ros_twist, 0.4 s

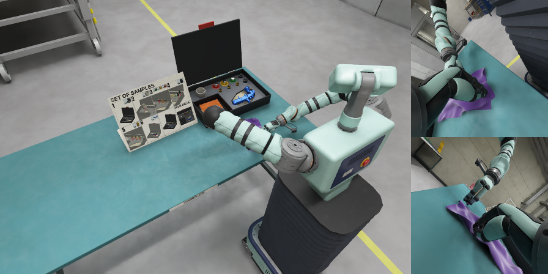R 408 -2 10, 9 52 -85, 15 84 53, 0, tips 13 39 102, 18 46 106, 3 45 106. L 364 93 28, 0 -2 -100, -1 100 -2, 0, tips 10 -40 104, 18 -40 105, 3 -44 106. Base. Camera -321 802 1180, 57 -34 -75, -52 -85 0

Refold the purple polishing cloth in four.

right_twist: {linear: {x: -0.001, y: -0.004, z: 0.048}, angular: {x: 0.00, y: 0.00, z: 0.00}}
right_gripper: {position: 0.007}
right_thumb: {thumb_x: 0.000, thumb_y: -0.005, thumb_z: 0.002}
right_index: {index_x: 0.001, index_y: 0.016, index_z: 0.001}
right_middle: {middle_x: 0.000, middle_y: 0.011, middle_z: 0.000}
left_twist: {linear: {x: 0.002, y: 0.012, z: 0.034}, angular: {x: 0.00, y: 0.00, z: 0.00}}
left_gripper: {position: 0.003}
left_thumb: {thumb_x: 0.001, thumb_y: 0.025, thumb_z: 0.002}
left_index: {index_x: 0.001, index_y: -0.024, index_z: 0.004}
left_middle: {middle_x: -0.001, middle_y: -0.021, middle_z: 0.004}
cmd_vel: {linear: {x: 0.000, y: 0.000}, angular: {z: 0.000}}
